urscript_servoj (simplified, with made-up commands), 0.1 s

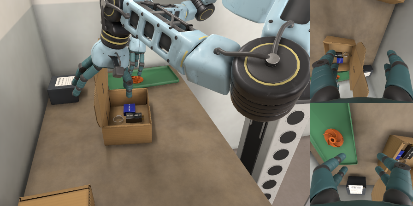R joints 1 37 -24 115 28 -87 -65, 409 -235 121, 20 1 -98, -14 99 -2, 69, tips 19 -43 131, 19 43 131, -19 43 131, -19 -43 131. L joints 39 45 -48 116 51 -86 -114, 482 151 250, 30 -17 -94, 93 26 25, 112, tips 19 66 131, 19 -66 131, -19 -66 131, -19 66 131. Torso joints 818. Base. Camera 393 693 554, -7 -83 -55, -100 8 -1
right: servoj([0.0173, 0.6519, -0.4205, 2.0080, 0.4953, -1.5204, -1.1296])
right: rq_move(97)
right: set_thumb([0.019, -0.043, 0.131])
right: set_index([0.019, 0.043, 0.131])
right: set_middle([-0.019, 0.043, 0.131])
right: set_ring([-0.019, -0.043, 0.131])
left: servoj([0.6794, 0.7814, -0.8373, 2.0159, 0.8940, -1.4957, -1.9834])
left: rq_move(0)
left: set_thumb([0.019, 0.066, 0.131])
left: set_index([0.019, -0.066, 0.131])
left: set_middle([-0.019, -0.066, 0.131])
left: set_ring([-0.019, 0.066, 0.131])
set_torso([0.818])
set_base([0.000, 0.000, 0.0000])

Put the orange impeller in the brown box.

right: servoj([0.0354, 0.7698, -0.4371, 1.9678, 0.6182, -1.4468, -1.4386])
right: set_thumb([0.019, -0.042, 0.131])
right: set_middle([-0.019, 0.042, 0.131])
right: set_ring([-0.019, -0.042, 0.131])
left: servoj([0.6791, 0.7812, -0.8379, 2.0155, 0.8930, -1.4954, -1.9833])
set_base([0.000, 0.000, -0.0001])
